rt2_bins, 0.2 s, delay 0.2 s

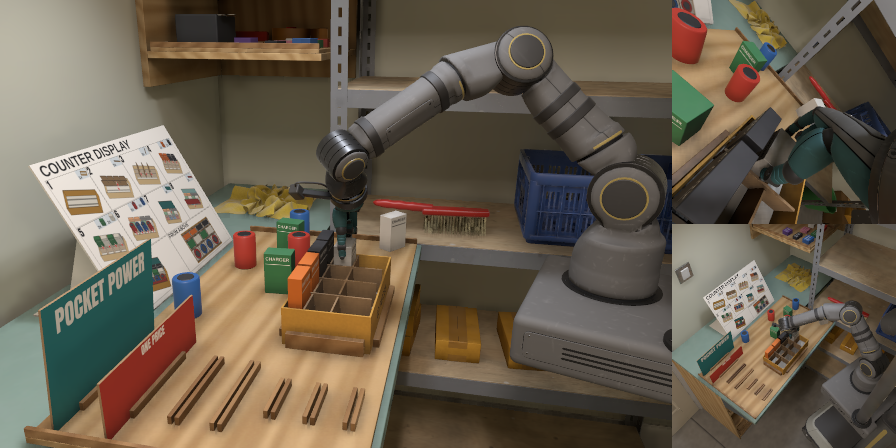R 493 108 96, 0 0 -100, 29 -96 0, 31, tips 13 8 105, 13 66 105, 6 37 53. Base. Camera 48 958 461, 46 -83 -32, -88 -48 1

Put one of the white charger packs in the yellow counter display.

0 128 128 138 128 128 128 141 128 126 128 128 130 128 128 128 128 128 128 128
